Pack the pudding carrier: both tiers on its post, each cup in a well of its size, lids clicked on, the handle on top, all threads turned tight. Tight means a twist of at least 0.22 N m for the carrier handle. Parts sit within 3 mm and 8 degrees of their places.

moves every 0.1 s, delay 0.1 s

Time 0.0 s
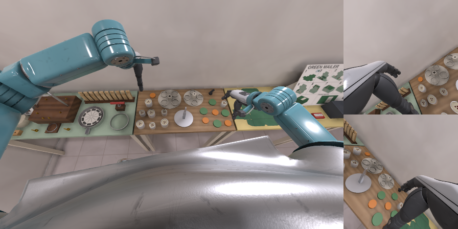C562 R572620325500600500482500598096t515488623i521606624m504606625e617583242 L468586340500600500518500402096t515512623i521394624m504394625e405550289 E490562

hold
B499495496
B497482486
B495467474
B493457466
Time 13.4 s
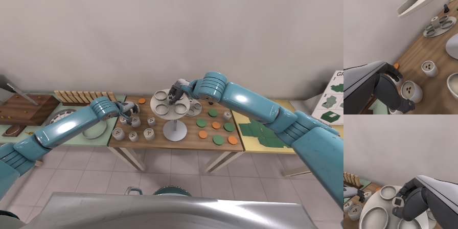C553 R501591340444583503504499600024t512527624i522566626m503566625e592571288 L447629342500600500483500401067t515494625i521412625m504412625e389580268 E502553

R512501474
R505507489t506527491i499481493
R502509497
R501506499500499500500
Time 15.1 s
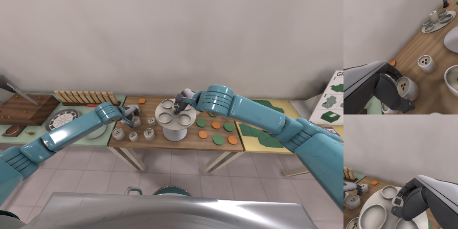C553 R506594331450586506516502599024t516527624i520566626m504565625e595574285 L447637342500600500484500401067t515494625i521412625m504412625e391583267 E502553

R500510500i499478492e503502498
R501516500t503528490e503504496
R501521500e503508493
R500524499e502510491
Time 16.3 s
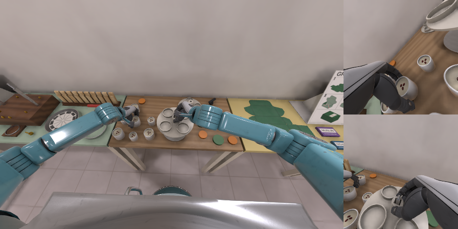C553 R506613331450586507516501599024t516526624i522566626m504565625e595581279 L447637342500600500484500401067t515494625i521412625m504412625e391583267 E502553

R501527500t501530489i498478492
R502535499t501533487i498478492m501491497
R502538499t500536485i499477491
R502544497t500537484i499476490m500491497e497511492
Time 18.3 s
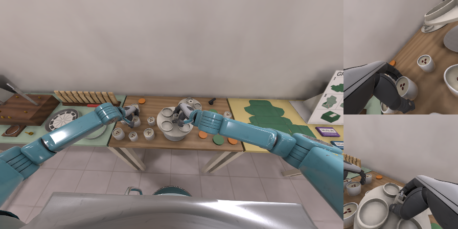C553 R505617332451587510498488599020t523528623i520562625m504563624e598582277 L447637342500600500484500401067t515494625i521412625m504412625e391583266 E502553

Rm500492497
hold
Rt499524492i499485494m501491496
R500499499500500499500t500526491i499484494
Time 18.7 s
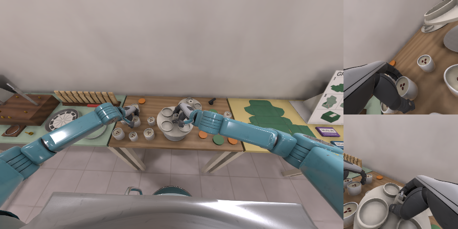C553 R505617332451586510497487599020t523528624i520562625m504563623e598582277 L447637342500600500484500401067t515494625i521412625m504412625e391583266 E502553

R500498499501501497500m501490496
R499497498502502495500
R498498498502503493500
R498499498502503494500
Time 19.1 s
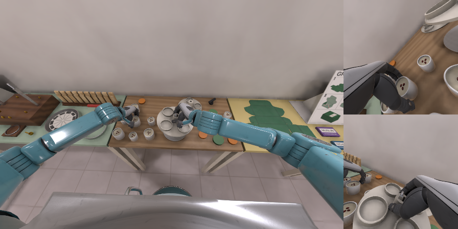C553 R505616332455588512498485599018t526528623i519562625m504562623e597582277 L447637342500600500484500401067t515494625i521412625m504412625e391583266 E502553

R499499499501502496500
R500499499500501498500t497524492i501485495
hold
hold
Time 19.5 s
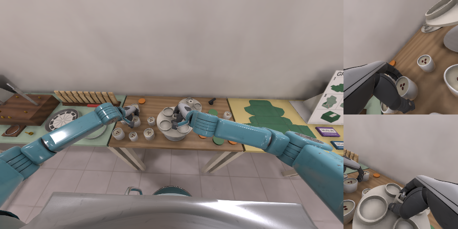C553 R505616332461591515500484599018t526529623i519562625m504562623e594582279 L447637342500600500484500401067t515494625i521412625m504412625e391583266 E502553

Rt497522493
R500500500501498499500t497521493i499486495
R500500501502496498500t497520494i499487495m501492496e503494502
R500500501503494498500
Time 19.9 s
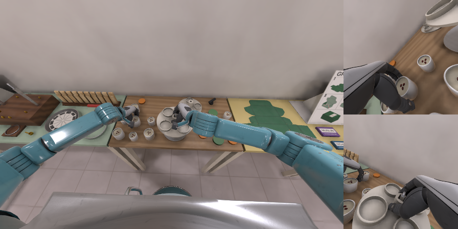C553 R505616331461591515499483599018t526528624i520561625m504561623e594582279 L447637342500600500484500401067t515494625i521412625m504412625e391583266 E502553

R500500501502493499500i500488496
R500500500501495499500
R500499501501497499500t497522493
R500500500
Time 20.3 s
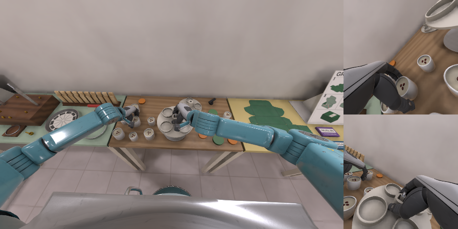C553 R505617332462591515491480598018t526528624i520561625m504561622e596580279 L447637342500600500483500401067t515494625i521412625m504412625e391583266 E502553

R500501500
R500503500
R500504500
R501504500
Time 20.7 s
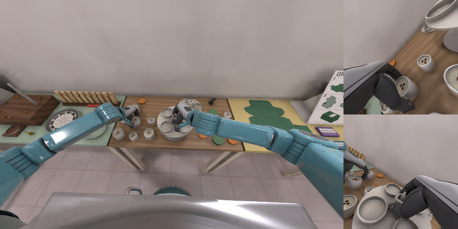C553 R505618332462591515489480597019t526528624i520561625m504561622e596581279 L447637342500600500484500401067t515494625i521412625m504412625e391583266 E502553

R500504500
R500505500
R500506499
R500506499
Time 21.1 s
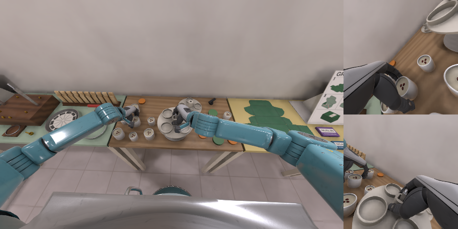C553 R505620332462591515489480597019t526528624i520561625m504561622e596582278 L447637342500600500484500401067t515494625i521412625m504412625e391583266 E502553

R500505500
R500505500
R500505500
R500505500t498522493i500487495m501492496
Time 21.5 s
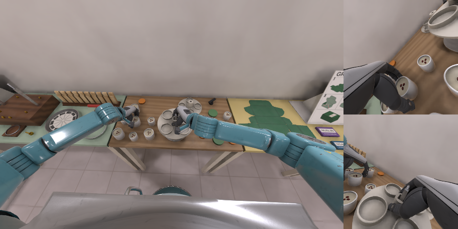C553 R505622332462591515489480597019t526528624i520561625m504561622e596582278 L447637342500600500484500401067t515494625i521412625m504412625e391583266 E502553

R500505500
R500506499
R500506499
R500506499t498523492i500487495m500491496
